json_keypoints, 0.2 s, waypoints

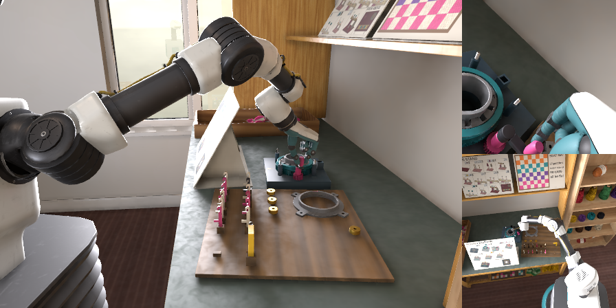R 550 -590 109, 6 -3 -100, 44 -90 6, 4, tips 15 33 124, 16 59 126, 7 45 63, -10 43 56, -22 42 51. Base. Camera -419 -544 477, 92 16 -34, 17 -99 -2
{"arm": {"points": [543.0, -585.7, 228.4, 544.6, -578.8, 108.0, 555.3, -600.8, 109.4], "thumb": [14.7, 32.9, 124.0], "index": [15.7, 59.3, 126.0], "middle": [6.8, 45.4, 62.6], "ring": [-10.5, 43.1, 56.1], "little": [-22.0, 41.6, 51.2]}, "base": [0.0, 0.0, 0.000]}

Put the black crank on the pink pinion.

{"arm": {"points": [542.9, -585.7, 227.8, 543.3, -576.4, 107.2, 556.3, -603.1, 108.9], "thumb": [14.7, 28.3, 123.5], "index": [15.2, 64.8, 125.4], "middle": [6.7, 45.0, 62.8], "ring": [-10.7, 43.5, 56.0], "little": [-21.3, 40.8, 52.0]}, "base": [0.0, 0.0, 0.001]}
